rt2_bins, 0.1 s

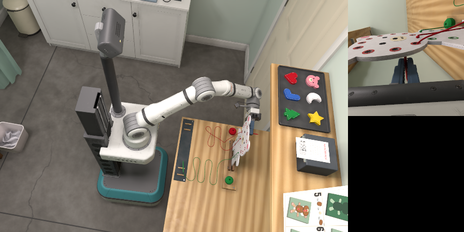R 668 40 261, -5 -98 -17, 1 17 -99, 5. Base. Camera 239 -629 1615, 1 47 -89, 99 11 7

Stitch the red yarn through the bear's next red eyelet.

0 123 128 128 128 128 128 241 128 128 128
